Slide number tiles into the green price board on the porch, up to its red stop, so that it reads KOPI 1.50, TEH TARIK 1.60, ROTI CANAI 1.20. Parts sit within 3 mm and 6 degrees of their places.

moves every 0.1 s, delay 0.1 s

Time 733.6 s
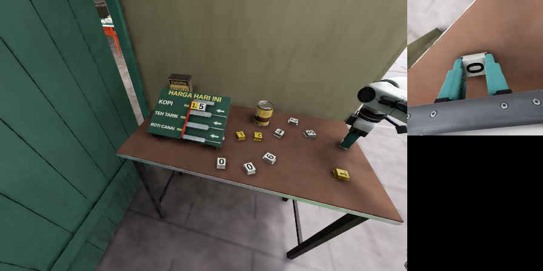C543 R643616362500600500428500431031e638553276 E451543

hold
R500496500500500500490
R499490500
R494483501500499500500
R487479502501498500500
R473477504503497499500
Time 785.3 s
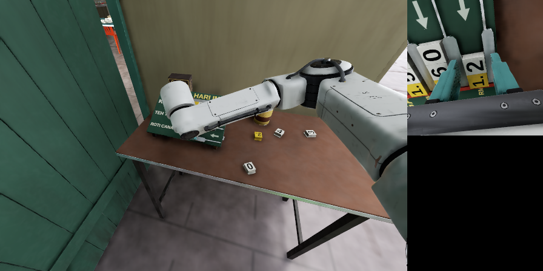C543 R491602367513587548476550417048e568541338 E451543

R525493478492493498500e529492494
R538499472487489498500e543490489
R549505468484486498500
R555509466482483499500
R558511465481482500500
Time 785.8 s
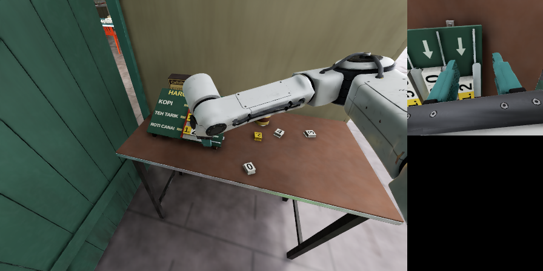C543 R503600356510593536489537408052e586538334 E451543

R557513465482482500500
R553515468483484501500e554498460
R546515472485486502500e544499462
R532513481490490502500e529501472
R518511488494494501500
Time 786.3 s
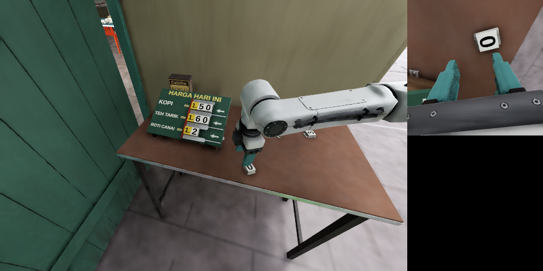C543 R533607338502600508520507402052e617538314 E451543

R508507495
R503504499
R500502500500500500500
hold
R500500500
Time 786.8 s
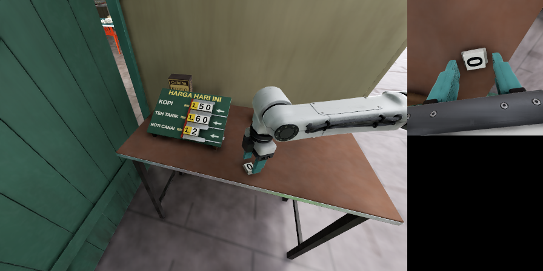C543 R540611334500600500527500404052e621539309 E451543

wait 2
R500501500
R500504500500499500500
R500508500
R500511500500499500475
R500510500
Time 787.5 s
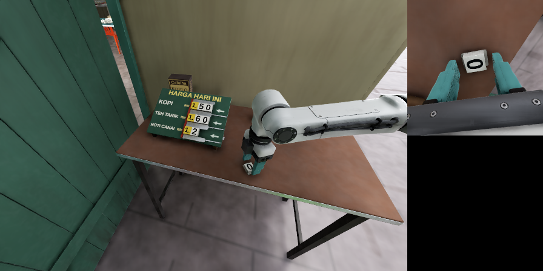C543 R540614334500600500528500404052e621541309 E451543

R500506500
hold
hold
R500500500
hold
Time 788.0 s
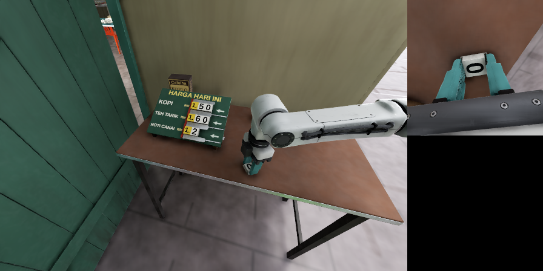C543 R540616334500600500529500404032e621543309 E451543

R500500500500500500492
hold
hold
R500496500500500500490
R499490501500501500500
R496483504502503499500
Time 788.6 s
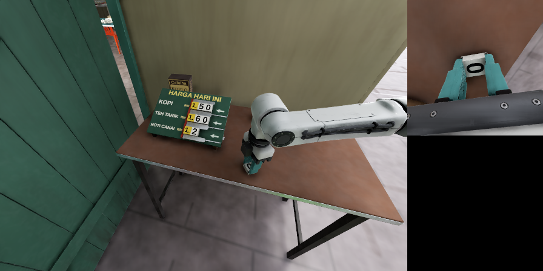C543 R540616334500600500529500404031e621542309 E451543

R490478508505505499500
R480476516510511498500
R469476525516517498500
R461480533520521498500
R458485537523522500500e451500536
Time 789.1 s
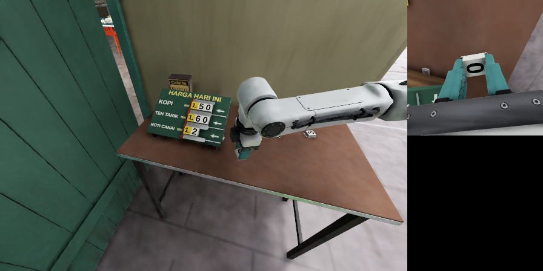C543 R531605341504599514513514402031e613538317 E451543

R459490535522521501500
R465493532520518502500
R476498524515513503500
R487501515509507502500
R495503508504503501500
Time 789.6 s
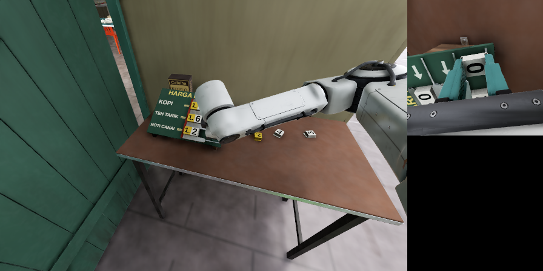C543 R512600359513588547478548415031e590541332 E451543

R499503503
R501502501
hold
R500500500
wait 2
R499502501
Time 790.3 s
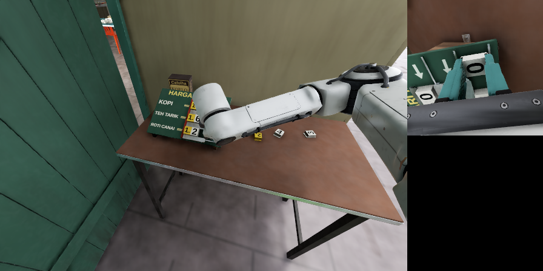C543 R511601360513587548476550417031e589542332 E451543

R497504502
R497505504
R497505504
R495505504
R492503503
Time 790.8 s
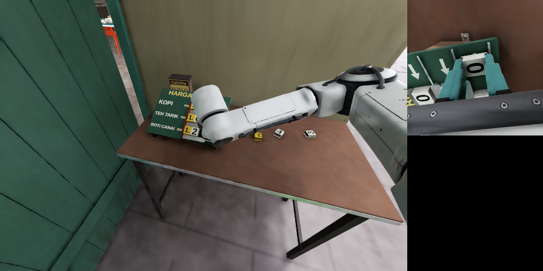C543 R510603362513587548476550417031e587543333 E451543

R489501503
R486500503
R481500505e481497507
R477500507
R481500505
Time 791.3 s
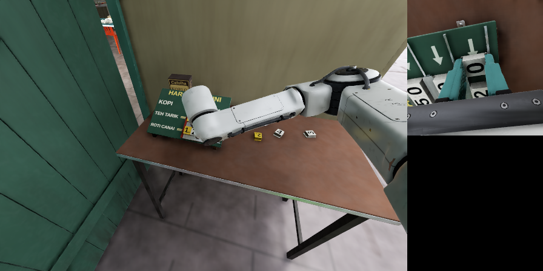C543 R503604364513587548476550417031e580544335 E451543

R490500502500500500517
R497500501
R499500500
hold
hold
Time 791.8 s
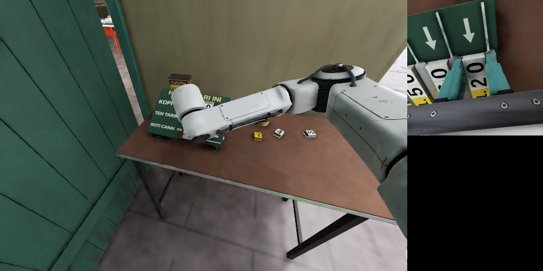C543 R498604365514587548476550417038e575544337 E451543

hold
hold
R500499500
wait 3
R500496498
R499492496
R498483492
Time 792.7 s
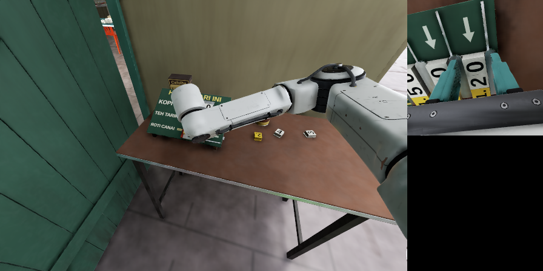C543 R498604365514587548476550417048e575543337 E451543

R496474488e499485502
R496463484e495463504
R495456483
R496457484e494447500
R497463487e494444497
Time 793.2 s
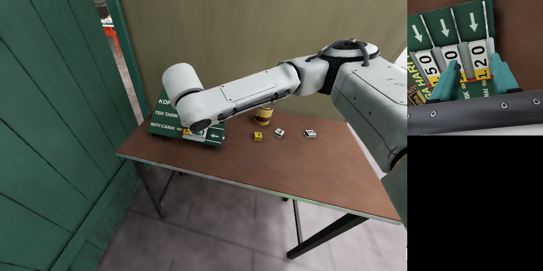C543 R496587358513587548476550417048e573531338 E451543

R498475491e495459496
R498488495e497478497
R499495498e499491499
Re500498500
hold
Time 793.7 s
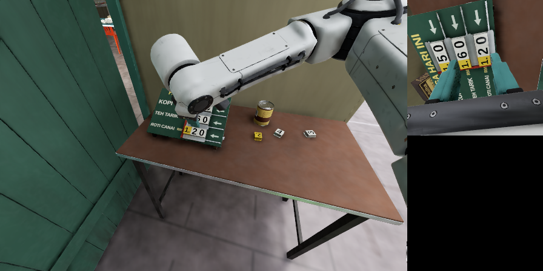C543 R494576354513587548476550417048e571513337 E451543

hold
hold
hold
hold
hold
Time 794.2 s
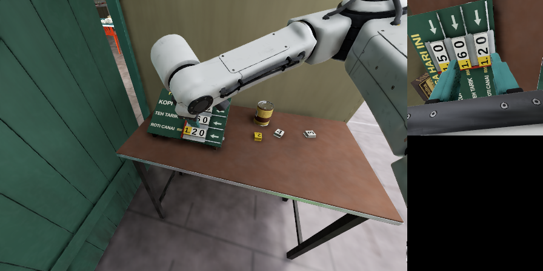C543 R494576354513587548476550417048e571513337 E451543

hold
hold
hold
